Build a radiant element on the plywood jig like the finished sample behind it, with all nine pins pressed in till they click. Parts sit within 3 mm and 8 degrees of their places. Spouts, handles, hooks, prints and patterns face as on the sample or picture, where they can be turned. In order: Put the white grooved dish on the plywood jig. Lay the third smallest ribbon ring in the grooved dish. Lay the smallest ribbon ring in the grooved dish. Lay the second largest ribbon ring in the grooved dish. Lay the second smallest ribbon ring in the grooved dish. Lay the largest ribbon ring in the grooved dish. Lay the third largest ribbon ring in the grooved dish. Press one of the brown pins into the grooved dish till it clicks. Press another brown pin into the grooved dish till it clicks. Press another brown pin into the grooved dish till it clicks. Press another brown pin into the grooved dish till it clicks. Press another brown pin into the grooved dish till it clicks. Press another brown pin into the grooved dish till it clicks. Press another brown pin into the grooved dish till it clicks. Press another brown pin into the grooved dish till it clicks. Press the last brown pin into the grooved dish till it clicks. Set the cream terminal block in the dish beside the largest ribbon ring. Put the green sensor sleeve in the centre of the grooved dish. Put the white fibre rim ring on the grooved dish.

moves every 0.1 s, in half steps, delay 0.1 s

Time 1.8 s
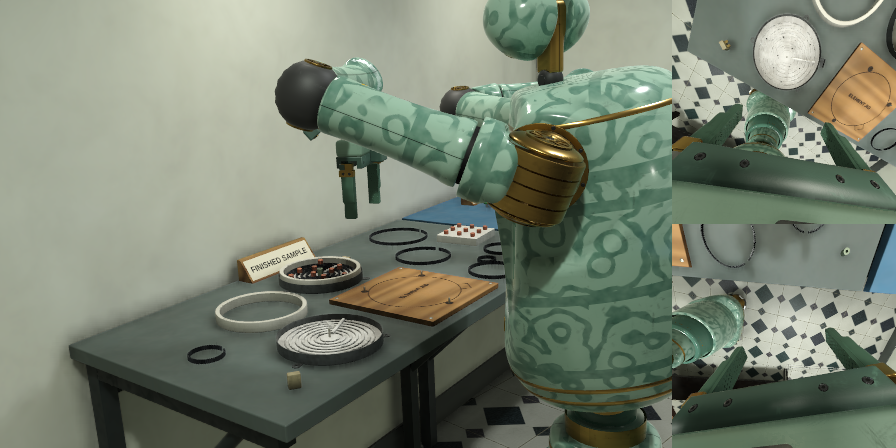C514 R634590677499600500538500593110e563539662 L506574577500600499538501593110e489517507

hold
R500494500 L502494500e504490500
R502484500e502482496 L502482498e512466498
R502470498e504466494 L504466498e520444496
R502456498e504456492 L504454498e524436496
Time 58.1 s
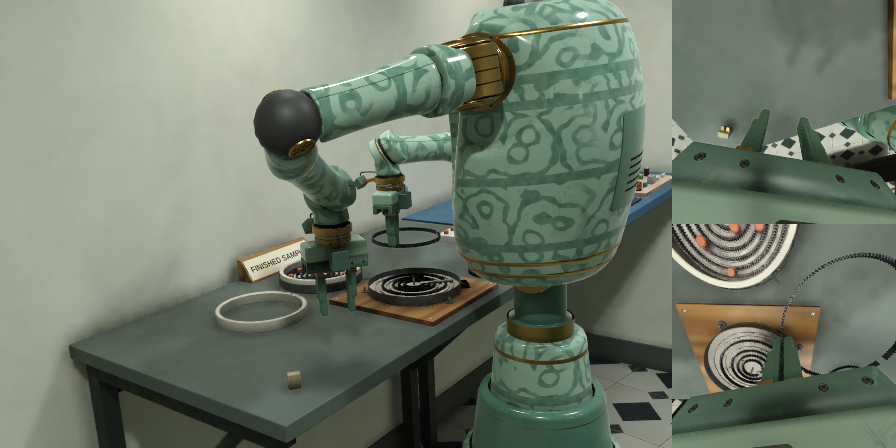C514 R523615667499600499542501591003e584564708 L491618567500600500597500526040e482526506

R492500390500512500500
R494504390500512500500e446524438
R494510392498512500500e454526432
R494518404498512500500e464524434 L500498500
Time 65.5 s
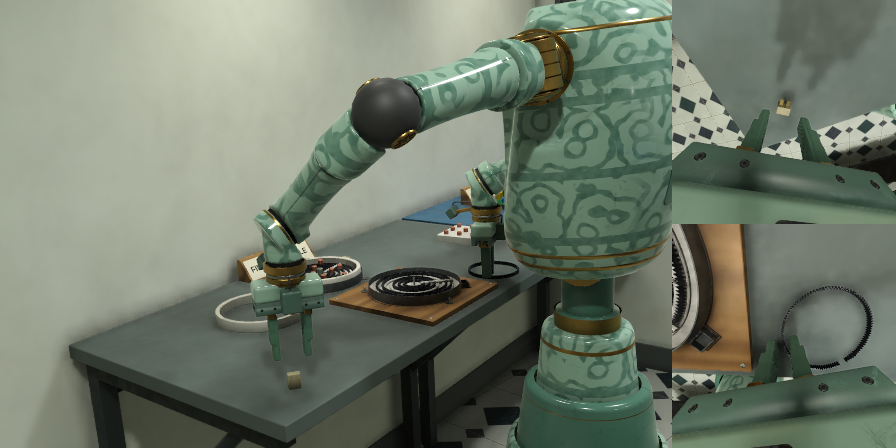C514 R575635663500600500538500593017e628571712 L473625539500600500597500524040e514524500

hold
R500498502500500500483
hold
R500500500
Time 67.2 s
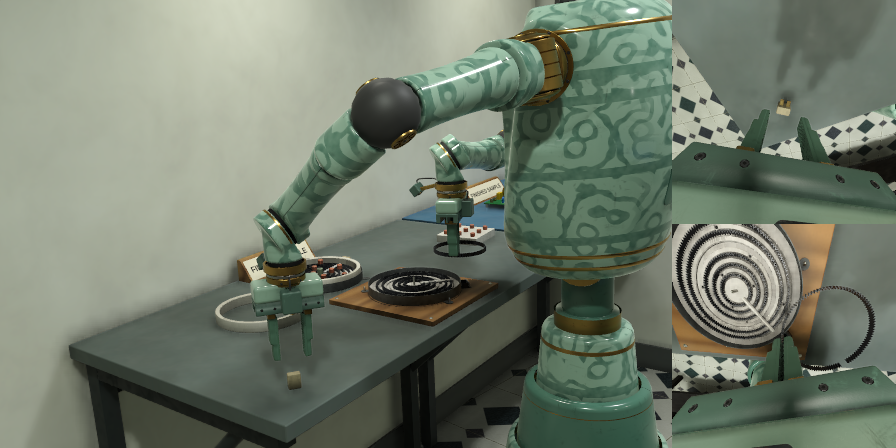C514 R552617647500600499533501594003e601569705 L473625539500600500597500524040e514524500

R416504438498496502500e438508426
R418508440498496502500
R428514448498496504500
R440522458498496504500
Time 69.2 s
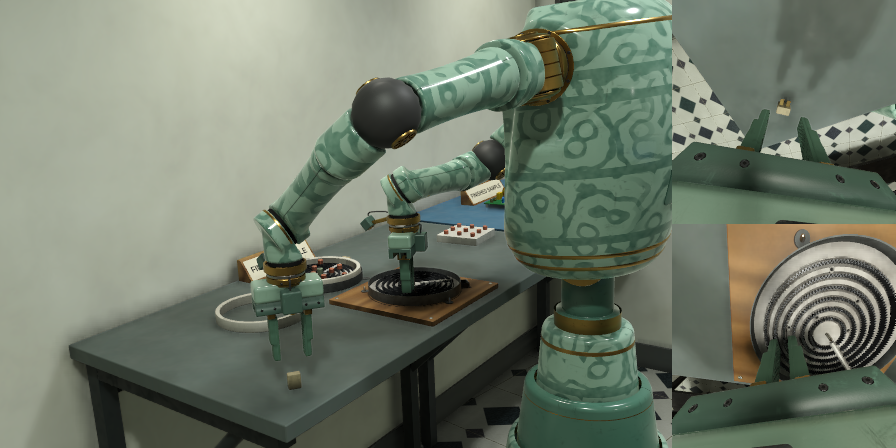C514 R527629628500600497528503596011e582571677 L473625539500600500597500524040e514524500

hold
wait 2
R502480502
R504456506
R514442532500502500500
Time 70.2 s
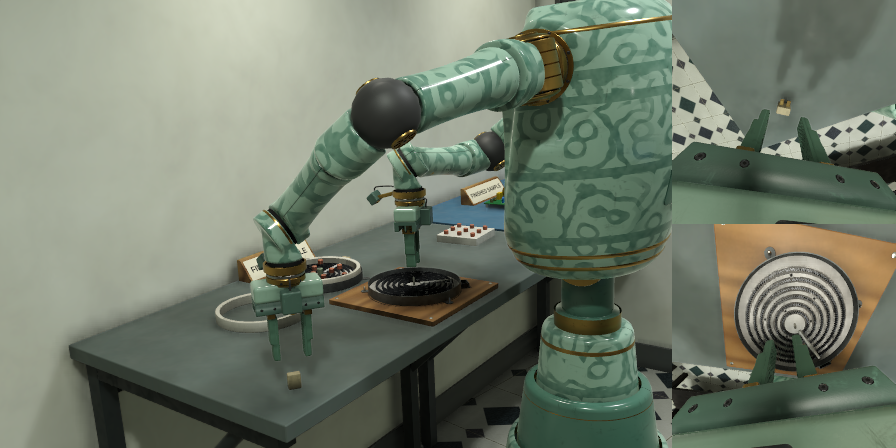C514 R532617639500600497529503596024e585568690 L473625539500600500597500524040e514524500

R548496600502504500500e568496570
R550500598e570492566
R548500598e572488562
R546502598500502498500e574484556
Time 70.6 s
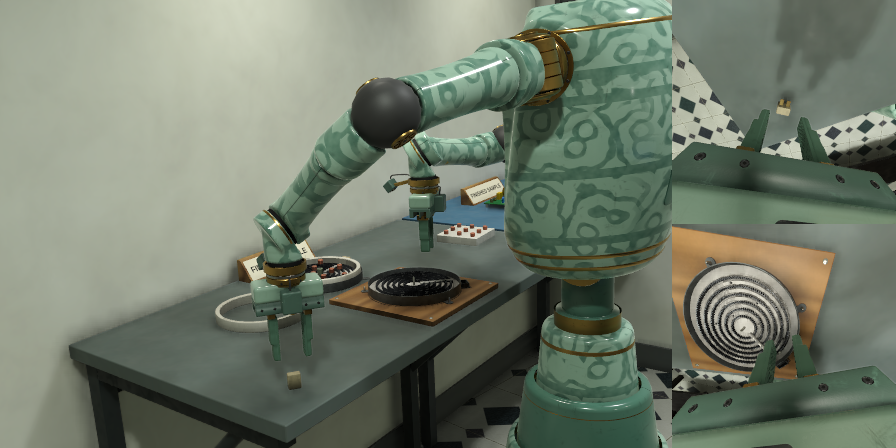C514 R542615660499600498531503595024e600567706 L473625539500600500597500524040e514524500

R546500598502504498500e574480550
R546500598
R548500598502502500500
R546500598
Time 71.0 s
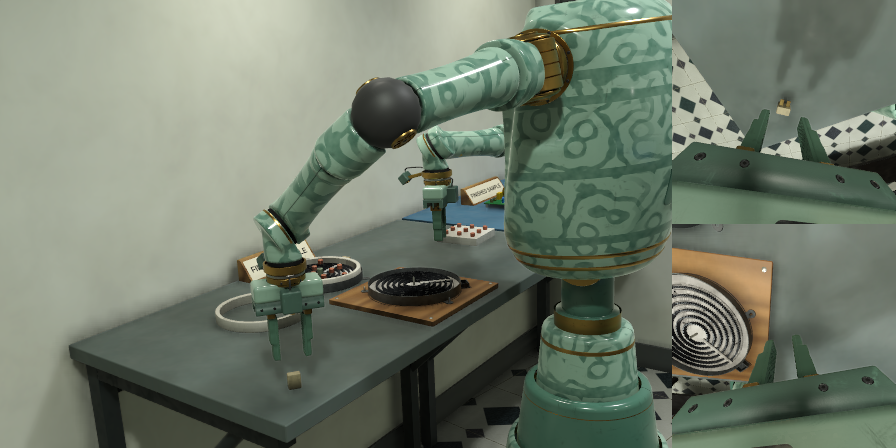C514 R552616681500600498532502595024e616563717 L473625539500600500597500524040e514524500

R546500598500502500500
R546500598500504500500
R548498598502504500500
R548500596
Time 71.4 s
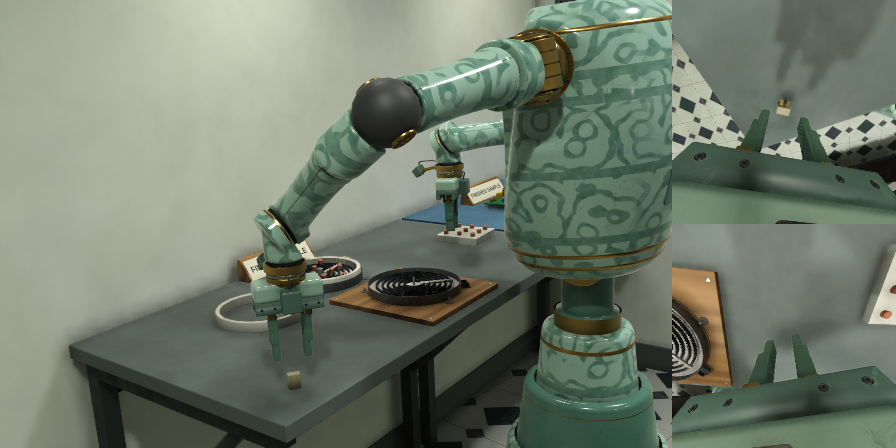C514 R562616702500600498534502594024e632555724 L473625539500600500597500524040e514524500

R546500596502502500500
R546504596
R546508594502504500500
R542516584
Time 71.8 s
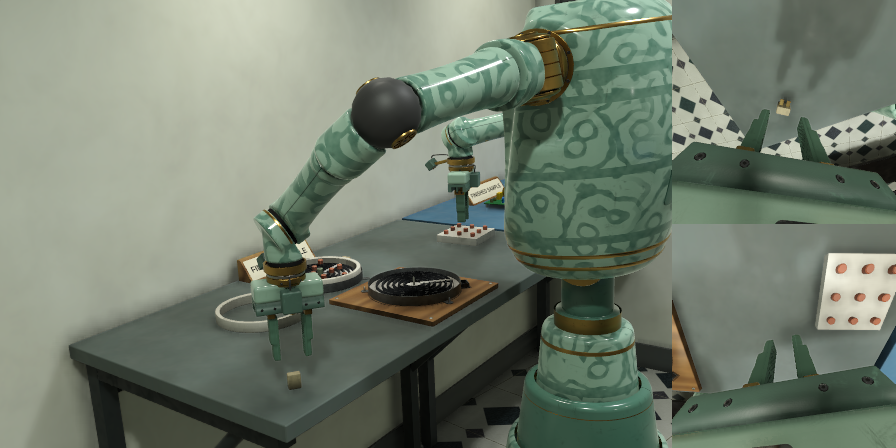C514 R572616723499600499535501593024e644548727 L473625539500600500597500524040e514524500

R532522568
R522532544
R514534524
R506522508
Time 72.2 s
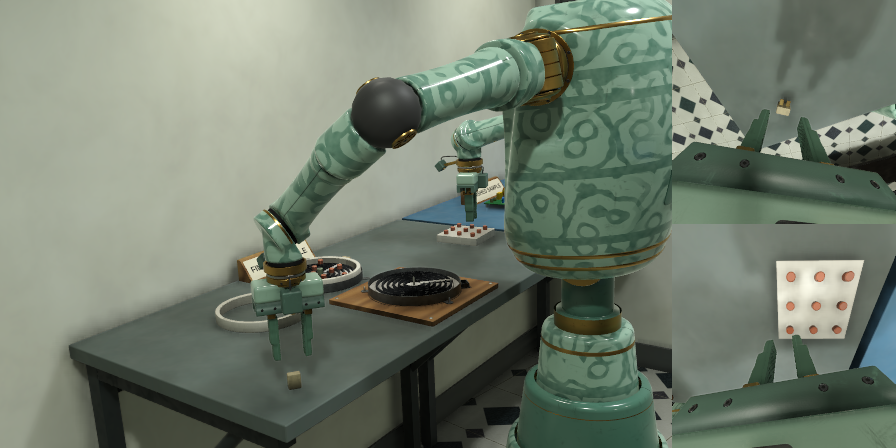C514 R579621738500600499537501593024e648546727 L473625539500600500597500524040e514524500

R502508502
hold
hold
hold
hold
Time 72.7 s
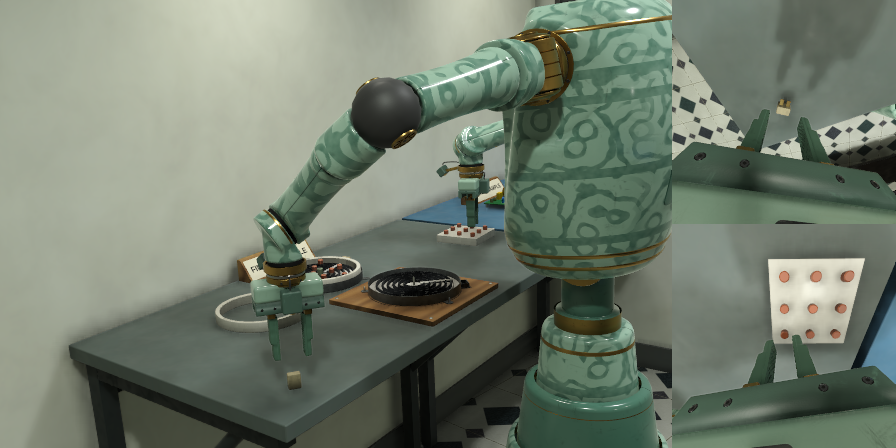C514 R580624739500600500537500593024e648547727 L473625539500600500597500524040e514524500

hold
R498498500
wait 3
R500518500
R502534502
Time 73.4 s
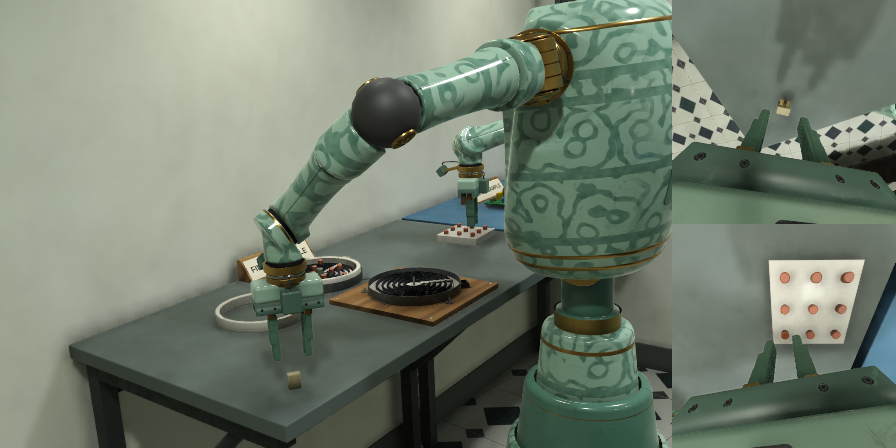C514 R579624739500600500537500593024e648547727 L473625539500600500597500524040e514524500

R502536502
R502528500
R502516498
hold
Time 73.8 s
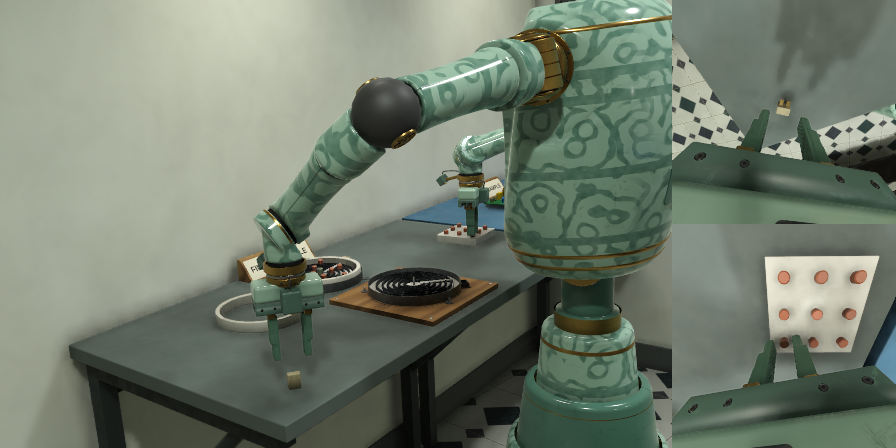C514 R579631739500600499537501593024e646550726 L473625539500600500597500524040e514524500

hold
R500498500500500498476
hold
hold
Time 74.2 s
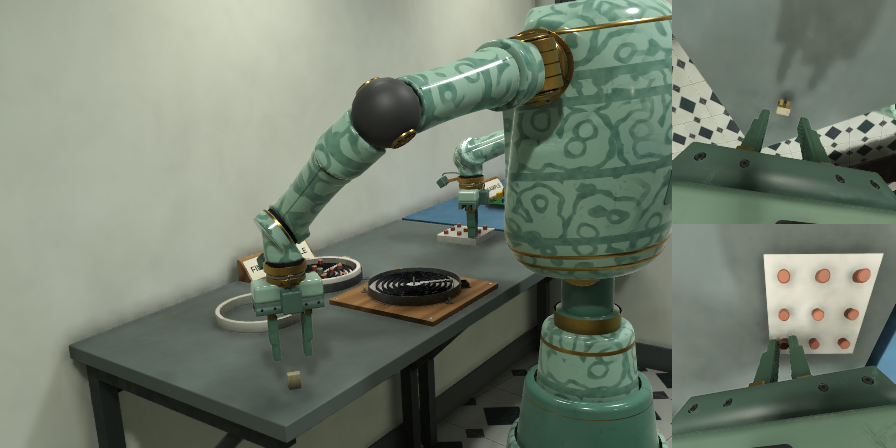C514 R579632739500600500537500593011e646551725 L473625539500600500597500524040e514524500

R500500500
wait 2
R500476500
R498450496
R486436472
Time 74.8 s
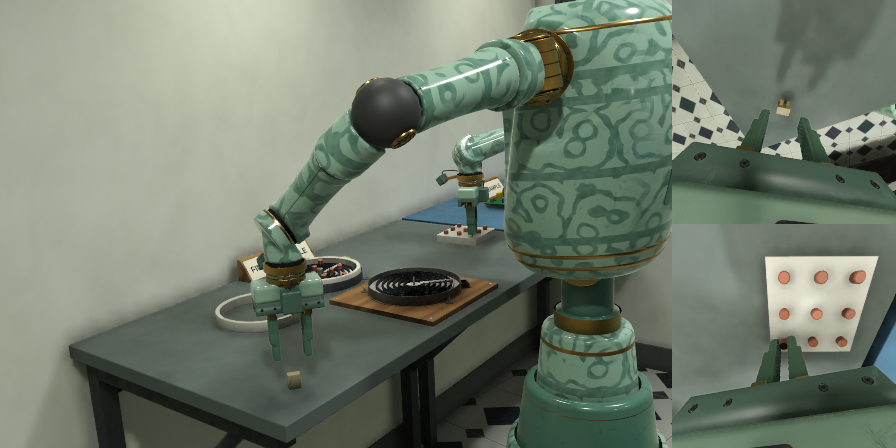C514 R579628739500600500537500593011e646550726 L473625539500600500597500524040e514524500

R470438442500502500500
R458454420
R452474408
R450488404e454536488
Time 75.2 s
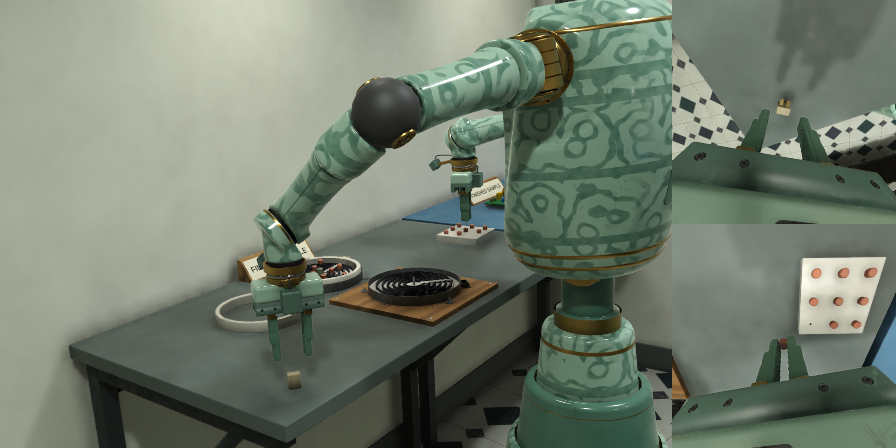C514 R573617726500600500538500593011e645547727 L473625539500600500597500524040e514524500

R450496402
R450498402
R450498402
R450500402
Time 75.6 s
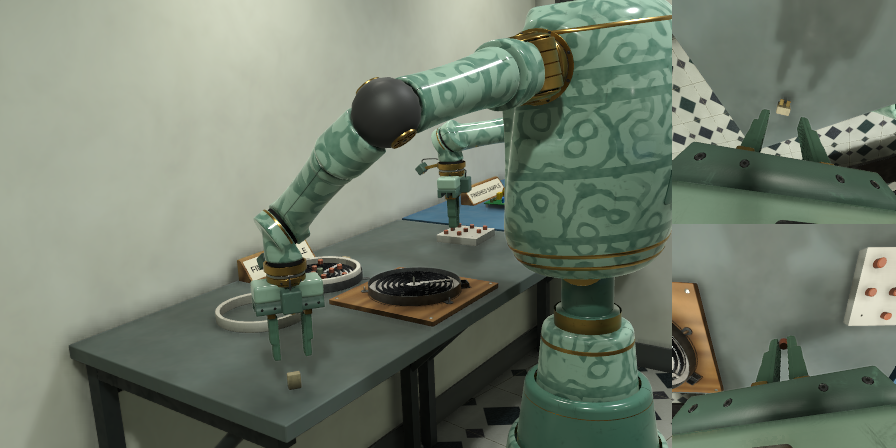C514 R562616705500600500538500593011e634555724 L473625539500600500597500524040e514524500

R450500400
R450500402
R450500402
R452500402
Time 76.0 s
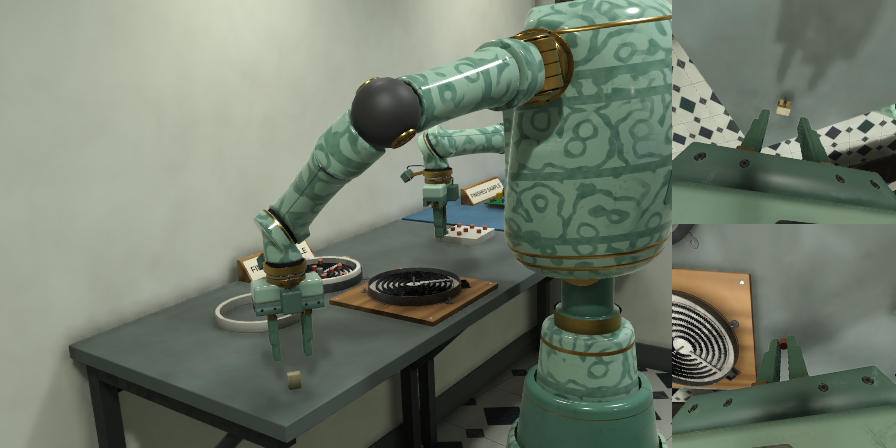C514 R551616684500600500538500593011e618561718 L473625539500600500597500524040e514524500

R452500402e426524448
R452500402e426522440
R452504404e430518436
R456510414
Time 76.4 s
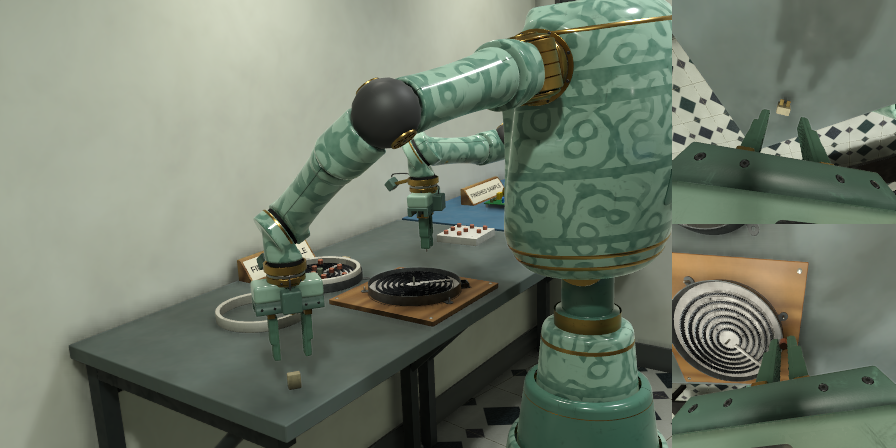C514 R540616663500600500538500593011e601566707 L473625539500600500597500524040e514524500

R462516424
R474524446
R486528468
R494520486
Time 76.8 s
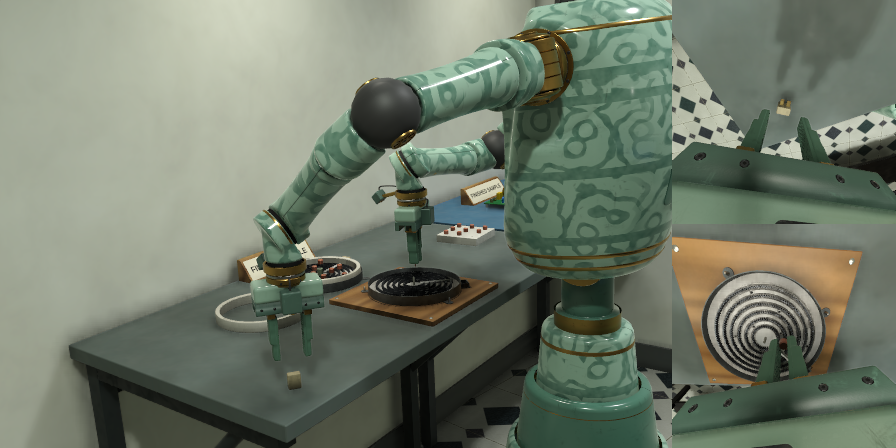C514 R533621649500600500538500593011e590569695 L473625539500600500597500524040e514524500

hold
hold
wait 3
R502500502
hold
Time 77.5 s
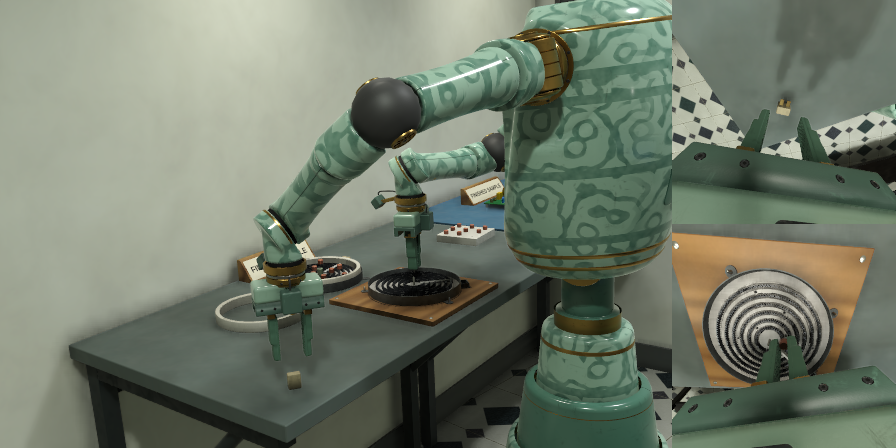C514 R532622648500600500538500593011e590570693 L473625539500600500597500524040e514524500

hold
hold
R506508498
R508518496500498500500
R506520498
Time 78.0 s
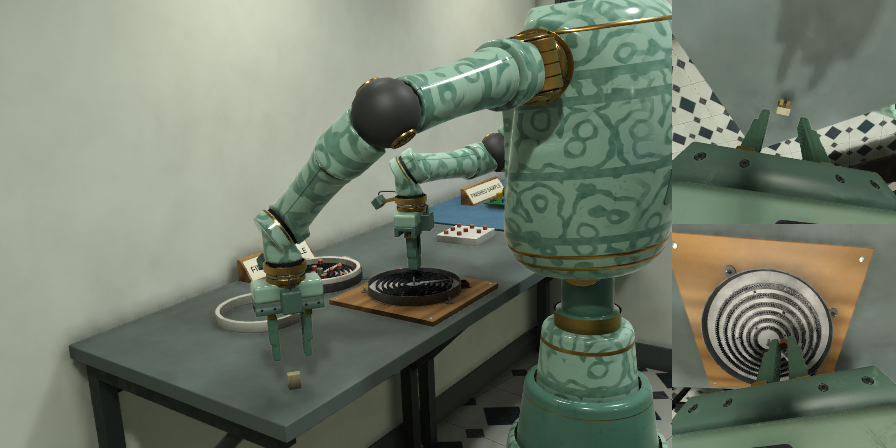C514 R533623648500600500538500593011e590570693 L473625539500600500597500524040e514524500

R504516498
R502516500
R502518500
R502520498
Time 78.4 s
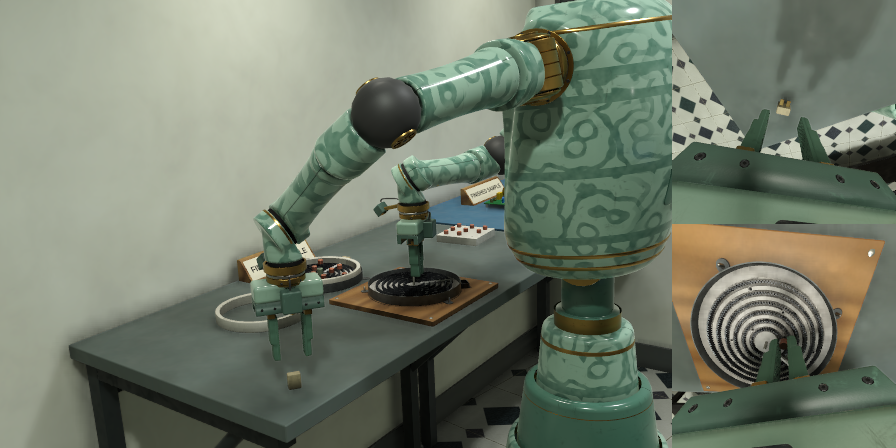C514 R534627648500600500537500593011e591572692 L473625539500600500597500524040e514524500

R502524498
R502520498
R502518498
R502510498
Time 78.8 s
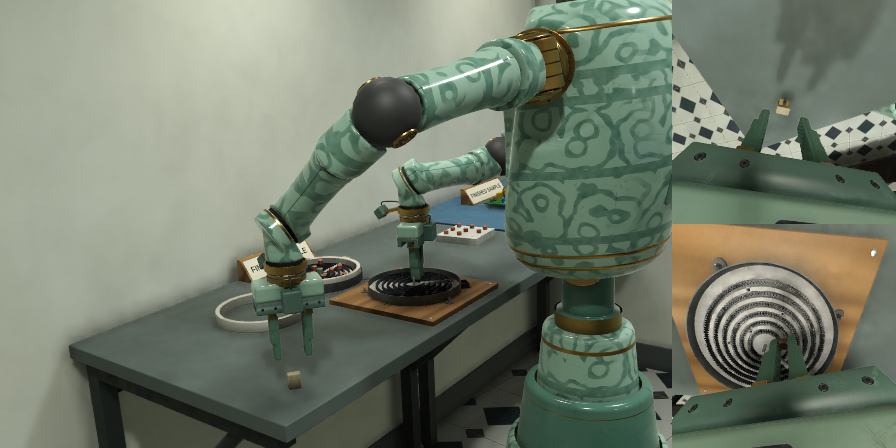C514 R534628648500600501537500593011e592572691 L473624539500600500597500524040e514524501

R502502498
R502500498
hold
hold
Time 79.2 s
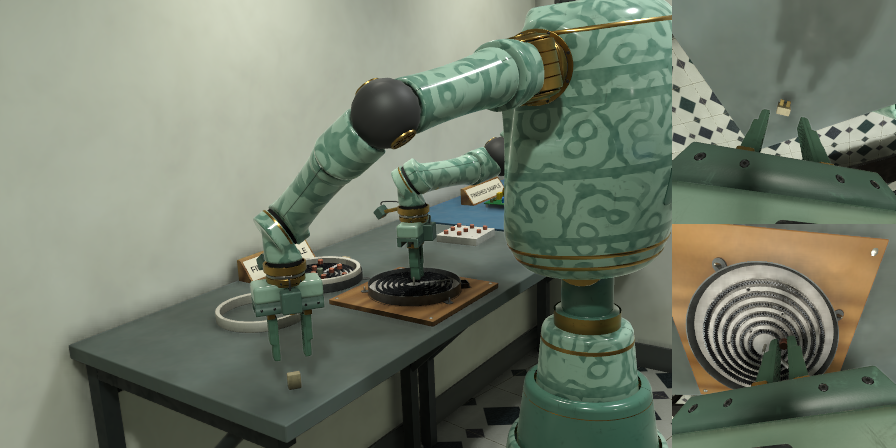C514 R534628648500600500537500593011e592572692 L473625539500600500597500524040e514524500

hold
R502500498500500500510
R502500498500500500507
hold
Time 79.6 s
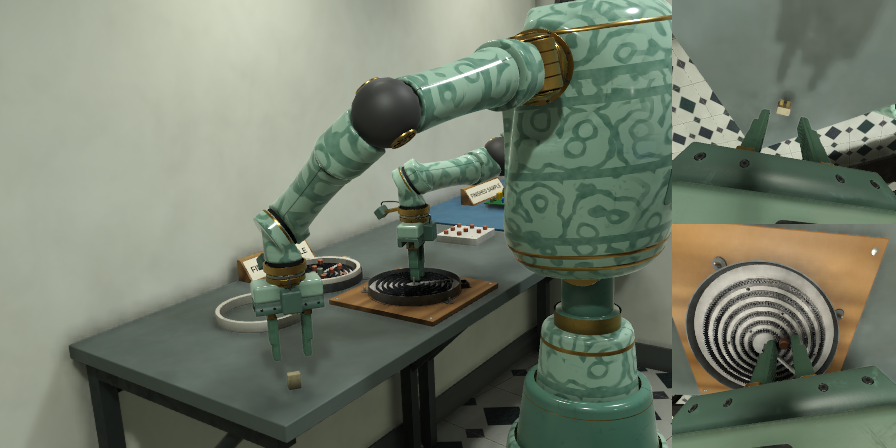C514 R534628648500600501537500593021e592572692 L473625539500600500597500524040e514524500

hold
hold
hold
R500474500
R502450508
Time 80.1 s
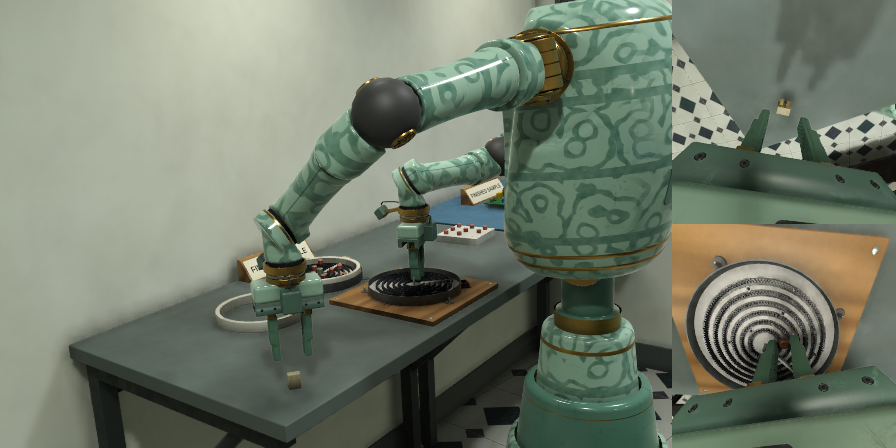C514 R534628648500600500537500593018e592572692 L473625539500600500597500524040e514524500

R512446538
R526454572498500500506
R536470594e554482568
R540484602e564486564
